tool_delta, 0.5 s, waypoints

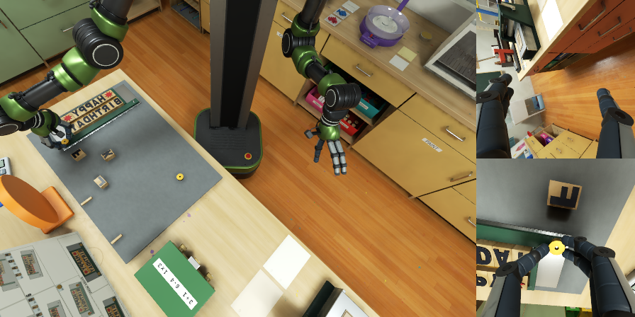R -575 830 418, -1 100 -3, -47 -3 -88, 18, tips 0 -18 146, 12 17 147, -12 17 147. L 381 693 305, 15 62 -77, -11 78 61, 126, tips 0 75 145, 12 -74 147, -12 -74 147. Base. Camera 869, 10 91 41, 99 -10 0

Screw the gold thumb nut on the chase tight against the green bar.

R499501490500502411508t500496500i500504500m500505499 L500500500i500500500m500500500 B500500500
